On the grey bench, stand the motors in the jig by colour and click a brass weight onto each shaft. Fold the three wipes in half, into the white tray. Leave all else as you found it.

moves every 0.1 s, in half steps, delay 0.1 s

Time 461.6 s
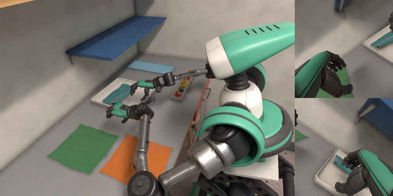C534 R476663492454588510417453531049t515515624i521579625m504579625r488580622l472582610e591644524 L454664446463588529577547457049t515485624i521421626m504421625r487420622l472418610e494646333

B473554507
B473552506
B475548506
B477545506
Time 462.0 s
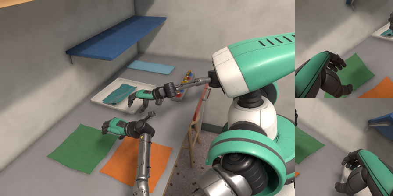C534 R475662466454588509417453529049t515515624i521579625m504579625r488580622l472582610e589644500 L455664419462588528578547458049t515485624i521421626m504421625r487420622l472418610e496646307

B480540505
B483535504
B486529504
B488523503
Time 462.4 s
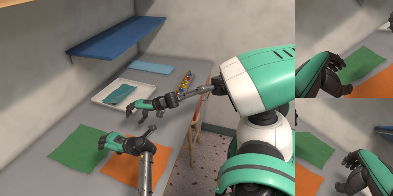C534 R475662446454588509416453528049t515515624i521579625m504579625r488580622l472582610e588644484 L455664399462588528579547459049t515485624i521421626m504421625r487420622l472418610e498646289

B491517502
B495510501
hold
hold
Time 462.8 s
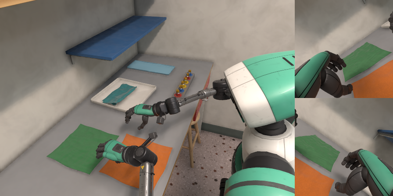C534 R475662438453588508416453528049t515515624i521579625m504579625r488580622l472582610e588644478 L455664391462588527579547460049t515485624i521421626m504421625r487420622l472418610e499646283

hold
hold
hold
hold
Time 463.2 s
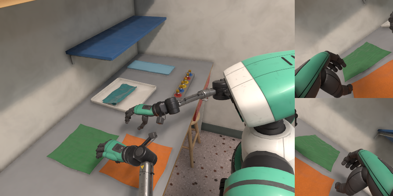C534 R475662439454588508416453528049t515515624i521579625m504579625r488580622l472582610e588644479 L455664392462588527579547460049t515485624i521421626m504421625r487420622l472418610e498646284

hold
hold
R504498496498500496500 L506498496498500496500
R509494489495500490500t500499500i500501500 L509494491495500490500t500501500
R515490481493500484500 L515490485493500484500
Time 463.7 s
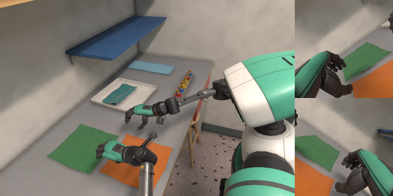C534 R475662439455589507415455528049t515515624i521579625m504579625r488580622l472582610e588643479 L456664391463589526579545459049t515485624i521421626m504421625r487420622l472418610e498646283

R521488477491500479500t500498500m500501500r500501500l500501500 L521490479491500479500t500502500i500499500m500499500r500499500l500499500
R526486470488500473500i500501500 L526488474488500473500
R528484468488500471500t501498500i500502500m500502500r500502500l500502500 L530486472486500471500t500502500i500498500m500498500r500498500l500498500
R530484466486500469500 L532486470486500469500
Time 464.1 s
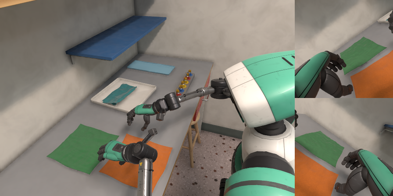C534 R481660433470595501409471531052t514513624i521580625m504580625r487581622l472583610e583641478 L461662387478595521586529457052t515487624i521420626m504420625r487420622l472417610e497642282

R528486466486500469500m500502500r500502500l501502500 L532488470486500469500i500498500m500498500r500498500l501498500
R526486470488500471500t500499500 L528488474488500471500
R522490474490500475500 L523490478488500477500
R515492483493500482500 L515492485491500485500
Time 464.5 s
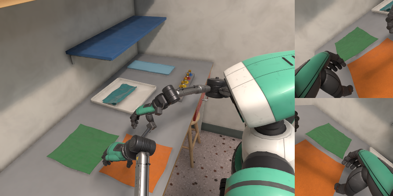C534 R487658427490599493406493532055t515512624i521582625m504582625r487582622l473585610e577639476 L468660381498599513589507456054t514488624i521418626m504418625r487418622l473415610e496639282

R509494489495500490500 L509496491495500490500
L506496496
L502498498500500498500
hold
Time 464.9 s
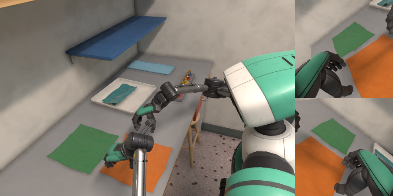C534 R489657425497599490405500532055t515512624i521582625m504582625r487583622l473585610e576639476 L470659379504599510590500456055t514488624i521418626m504418625r487417622l473415610e496639282

hold
R500510502 L500510502
R502522502 L502522502
R504538504 L504538504500500502500e506508494
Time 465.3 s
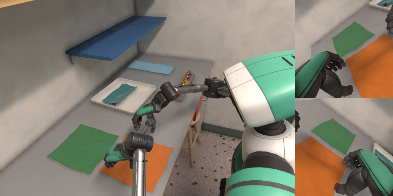C534 R489659425497599490405500532055t515512624i521582625m504582625r487583622l473585610e576640476 L470660379505599510589500455055t514488624i521418626m504418625r487417622l473415610e497640282

R504548506502500502500 L504548506
R505560508e526514506 L505558508500500502500
R507564508500500504500 L505562508502500502500
R504560506500500504500 L505560508
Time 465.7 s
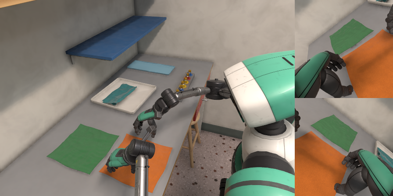C534 R490669426496600491405499532055t515512624i521582625m504582625r487583622l473585610e581643477 L471670380504599510590501455055t514488624i521418626m504418625r487417622l473415610e498643281

R504554506 L504556506500500504500
R504544504 L504544506
R504536502 L502536502
R502526500 L500524500
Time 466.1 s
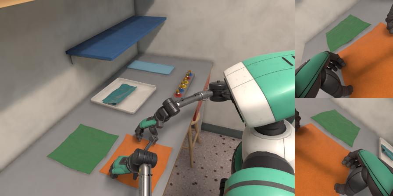C534 R490679427494599491405497532055t515512624i521582625m504582625r487583622l473585610e584646477 L471681382501599510589503455055t514488624i521418626m504418625r487417622l473415610e500647281

R500520500 L500520500
R500512502 L500512500
R500510500 L500510500
hold
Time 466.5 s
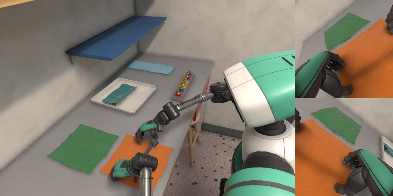C534 R490683427494599491405497532055t515512624i521582625m504582625r487583622l473585610e585647476 L471685382501599510589503455055t514488624i521418626m504418625r487417622l473415610e500648281

L502504500
R500502500 Lt501501500
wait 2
R502504500m501500500l500499500 L500504500
R502506500t500502500i500498500m501498500r500498500 L500506500t501499500i500502500m500502500r500502500l500501500
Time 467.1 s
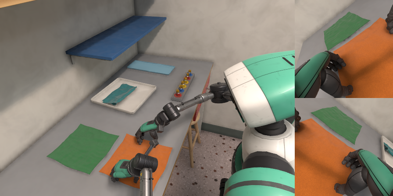C534 R490684427494599491405497532055t515512624i521582625m504582625r487583622l473585610e585647476 L471685382501599510589503455054t514487624i521418626m504418625r487417622l473415610e501648281

R500506500500500500500t501514499i500493500m500497500r500494500l500494500 Lt501488499i500506499m500503499r500506500l500506500
Rt502529494i500485498m500492499 Lt502473495i500513498m500507498
Rt504547484i499476495m500486498r500495500l500495499 Lt504455486i500522495m500512497r500505500l500506500
Rt505545479i499474492m500481496r500494500l500494500 L498504500502500502500t506450478i499526493m500516497r500505500l500505500
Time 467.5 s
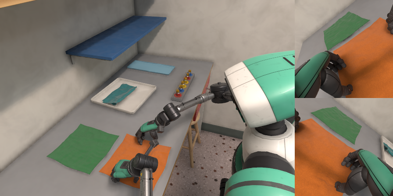C534 R490684427493599492405496532030t516530622i521571624m504580625r487577622l473579610e585647476 L471685382502600510589503455033t515473623i521428624m504423624r487423622l473421610e501649281

Rt498479505i500509502m500496501r500499500l499500500 Lt504472487i499519495m500515498r500508500l500508500
R504502498500500500500t497467511i501514504m500500502r500499500l500499500 Lt501492497i500510498r500508500l500508500
R504502498t497469510 Lt500503503i500505500m500501501r500505500l500504500
R502502500500500500500t499490502i500502501m500502502r500496500l500497500 Lt499517508i501497502m500495503
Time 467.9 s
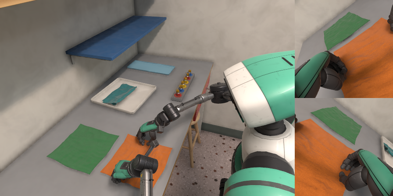C534 R490684427493599492405496532029t516527623i521572625m504570624r487575622l472577609e586647476 L471686382501599511589504455000t517446614i520440623m504439622r487431622l473429610e501649280

Rt499496501i500499500m500502502l500498500 Lt498530509i500489502m500490503r500497500l500496500
Rt499499501i500497500m500500501l500498500 L500500500500500502500t498524508i501493502m500495502r500501500l500500499
R502504500500500500500t500507499i500495499r500494500l500494500 Lt499516504i500494502m500493503r500499500l500499500
Rt501517496i500491498m500497499l500494500 Lt499508502i500498501m500495502
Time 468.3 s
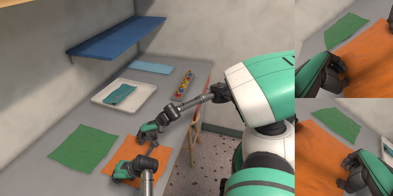C534 R490684427492599492405495532031t516525624i521571626m504570625r487572622l473574609e586647476 L471685382500599511589505455023t516470623i521432625m504432624r487430622l473428609e501649280

Rt501521494i500490497m500495498r500495500l500494500 Lt499509502
Rt501511497i500495499m500496499r500497500 Lt499509502
Rt499486503i500506501m500501501r500504500l500504500 Lt499510502
R502502498500500500500i500508502m500502502 Lt499510501
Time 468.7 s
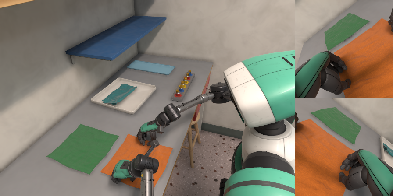C534 R490684427492599492405495532008t517542620i521562623m504568624r487566622l472567609e586647476 L471685382500599511589505455027t516472624i521430626m504429626r487430622l473428610e501649280

Lt499511501
Rt499494501m500502502 Lm500501500
R500504500500500496500t499495501 L502506500500500498500t499510501m500502500
R500504500498500494500t499495501 L500506500498500494500t499510501
